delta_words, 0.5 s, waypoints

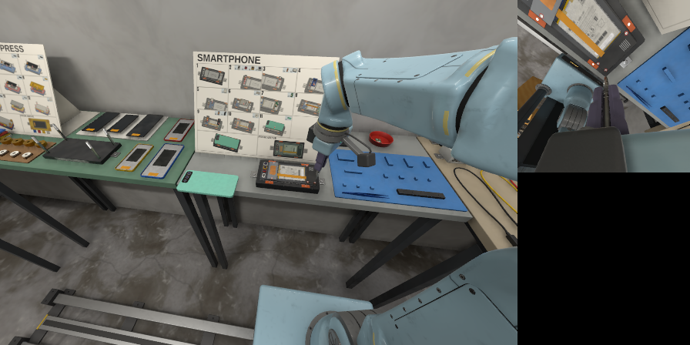R 150 327 344, 0 100 1, 68 0 73, 7. Base. Head 8 46. Camera 426, 0 72 70, 100 0 0

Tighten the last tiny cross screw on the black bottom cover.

R left 2 down 6 away 4 cw 57 close 6 B500499500
